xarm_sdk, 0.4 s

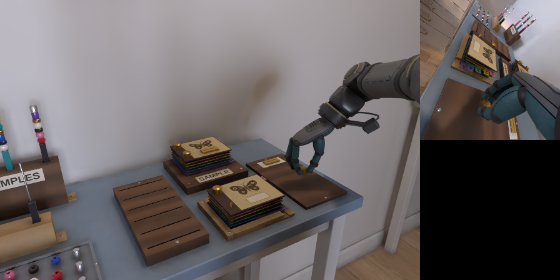R 508 -242 53, 0 0 -100, 54 84 0, 11, tips 13 26 104, 20 49 105, 6 50 105. Base. Camera 99 268 399, 77 -50 -40, -55 -84 -2
arm.set_servo_cartesian([508.5, -241.6, 53.5, 179.9, 0.1, 147.4])
arm.set_gripper_position(117)
arm.move_thumb(12.8, 25.6, 104.3)
arm.move_index(19.6, 48.8, 105.1)
arm.move_middle(5.5, 49.9, 105.1)
base.move(0.0, 0.0, 0.0)

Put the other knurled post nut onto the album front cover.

arm.set_servo_cartesian([493.0, -175.5, 76.7, 180.3, -0.1, 176.4])
arm.set_gripper_position(0)
arm.move_thumb(12.8, 34.2, 102.3)
arm.move_index(19.3, 45.3, 104.1)
arm.move_middle(5.3, 46.0, 103.8)
base.move(0.0, 0.1, 0.0)
